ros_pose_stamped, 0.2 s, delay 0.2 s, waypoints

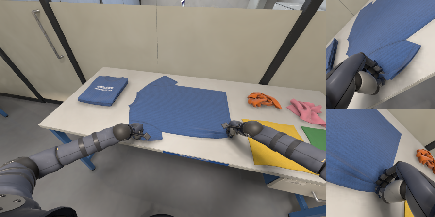R 631 -265 816, 0 0 -100, 100 0 0, 0, tips 17 44 122, 21 59 125, 4 58 125, -12 54 122, -27 56 109. L 503 233 816, 0 0 -100, -100 0 0, 0, tips 16 -46 121, 20 -61 125, 4 -57 124, -12 -54 122, -28 -56 109. Base. Head 12 45. Camera 129 17 1458, 69 15 -71, 21 -98 0
right_pose: {position: {x: 0.6307, y: -0.2646, z: 0.8160}, orientation: {x: 0.707, y: 0.707, z: 0.001, w: 0.001}}
right_gripper: {position: 0.0000}
right_thumb: {thumb_x: 0.0169, thumb_y: 0.0442, thumb_z: 0.1215}
right_index: {index_x: 0.0211, index_y: 0.0592, index_z: 0.1252}
right_middle: {middle_x: 0.0039, middle_y: 0.0583, middle_z: 0.1246}
right_ring: {ring_x: -0.0123, ring_y: 0.0539, ring_z: 0.1220}
right_little: {little_x: -0.0275, little_y: 0.0558, little_z: 0.1090}
left_pose: {position: {x: 0.5031, y: 0.2329, z: 0.8159}, orientation: {x: 0.707, y: -0.707, z: 0.002, w: 0.000}}
left_gripper: {position: 0.0000}
left_thumb: {thumb_x: 0.0161, thumb_y: -0.0456, thumb_z: 0.1209}
left_index: {index_x: 0.0198, index_y: -0.0607, index_z: 0.1255}
left_middle: {middle_x: 0.0039, middle_y: -0.0567, middle_z: 0.1237}
left_ring: {ring_x: -0.0121, ring_y: -0.0539, ring_z: 0.1216}
left_little: {little_x: -0.0278, little_y: -0.0558, little_z: 0.1093}
base: {forward: 0.0000, left: 0.0000, turn_left: 0.000}
head: {pan: 0.210, tilt: 0.784}

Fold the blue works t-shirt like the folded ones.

right_pose: {position: {x: 0.6142, y: -0.2652, z: 0.8195}, orientation: {x: 0.707, y: 0.707, z: 0.000, w: 0.000}}
right_thumb: {thumb_x: 0.0189, thumb_y: 0.0664, thumb_z: 0.1103}
right_index: {index_x: 0.0200, index_y: 0.0415, index_z: 0.1181}
right_middle: {middle_x: 0.0049, middle_y: 0.0494, middle_z: 0.1216}
right_ring: {ring_x: -0.0122, ring_y: 0.0531, ring_z: 0.1218}
right_little: {little_x: -0.0274, little_y: 0.0549, little_z: 0.1090}
left_pose: {position: {x: 0.4872, y: 0.2330, z: 0.8191}, orientation: {x: 0.707, y: -0.707, z: 0.000, w: 0.001}}
left_gripper: {position: 0.0004}
left_thumb: {thumb_x: 0.0184, thumb_y: -0.0643, thumb_z: 0.1113}
left_index: {index_x: 0.0196, index_y: -0.0418, index_z: 0.1182}
left_middle: {middle_x: 0.0044, middle_y: -0.0504, middle_z: 0.1209}
left_ring: {ring_x: -0.0121, ring_y: -0.0538, ring_z: 0.1216}
left_little: {little_x: -0.0278, little_y: -0.0549, little_z: 0.1093}
base: {forward: 0.0000, left: 0.0000, turn_left: -0.001}
